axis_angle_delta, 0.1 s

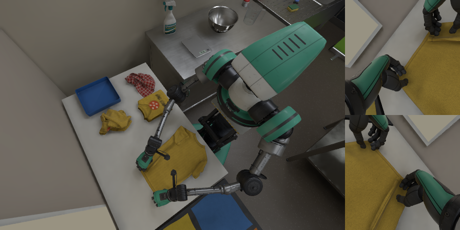R 621 -36 839, -1 -1 -100, 95 32 -1, 22, tips 15 28 125, 21 66 125, 4 65 125, -12 66 121, -27 68 109. L 639 147 836, 0 0 -100, -93 38 0, 14, tips 15 -32 124, 21 -60 125, 4 -62 125, -12 -57 122, -28 -59 109. Base. Camera 629 162 1916, -28 -34 -90, -83 55 5

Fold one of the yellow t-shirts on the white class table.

right position: 0.5 -0.6 -0.1; rotation: 0.00 0.00 -1.00 2.5; gripper: 2.3; thumb: -0.1 -0.1 0.1; index: 0.0 0.0 0.0; middle: 0.0 0.0 0.0; ring: 0.0 0.0 0.0
left position: 0.0 0.1 -0.6; rotation: 0.52 0.85 0.08 0.5; gripper: 1.6; thumb: 0.0 0.0 0.0; index: 0.0 -0.2 0.1; middle: 0.0 -0.2 0.0; ring: 0.0 0.0 0.0; little: 0.0 0.0 0.0
